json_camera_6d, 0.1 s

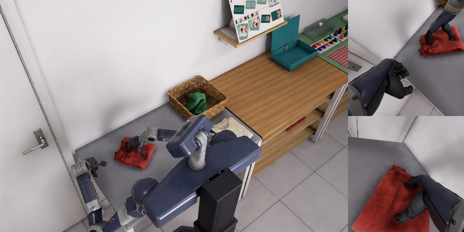R -233 220 1951, -2 71 70, -91 -30 29, 94, tips 15 -8 123, 21 98 126, 4 105 125, -12 107 121, -28 103 103. L -418 297 1737, 11 66 74, 20 72 -67, 30, tips 15 -24 125, 21 -69 125, 4 -69 125, -12 -70 122, -27 -72 109. Base. Camera 2389, 0 -69 -73
{"right": {"position": [-0.233, 0.220, 1.951], "rotation": [-0.418, 0.634, -0.651, -0.908, -0.304, 0.287], "gripper": 0.094, "thumb": [0.015, -0.008, 0.123], "index": [0.021, 0.098, 0.126], "middle": [0.004, 0.105, 0.125], "ring": [-0.012, 0.107, 0.121], "little": [-0.028, 0.103, 0.103]}, "left": {"position": [-0.418, 0.297, 1.737], "rotation": [0.975, -0.218, 0.052, 0.195, 0.716, -0.670], "gripper": 0.030, "thumb": [0.015, -0.024, 0.125], "index": [0.021, -0.069, 0.125], "middle": [0.004, -0.069, 0.125], "ring": [-0.012, -0.070, 0.122], "little": [-0.027, -0.072, 0.109]}, "base": [0.000, 0.000, 0.000]}

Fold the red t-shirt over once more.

{"right": {"position": [-0.229, 0.224, 1.950], "rotation": [-0.351, 0.652, -0.672, -0.937, -0.246, 0.250], "gripper": 0.092, "thumb": [0.015, -0.008, 0.123], "index": [0.021, 0.094, 0.127], "middle": [0.004, 0.106, 0.126], "ring": [-0.013, 0.107, 0.121], "little": [-0.028, 0.105, 0.103]}, "left": {"position": [-0.418, 0.297, 1.737], "rotation": [0.975, -0.218, 0.052, 0.195, 0.716, -0.670], "gripper": 0.030, "thumb": [0.015, -0.024, 0.125], "index": [0.021, -0.069, 0.125], "middle": [0.004, -0.069, 0.125], "ring": [-0.013, -0.070, 0.121], "little": [-0.028, -0.072, 0.110]}, "base": [0.000, 0.000, 0.000]}
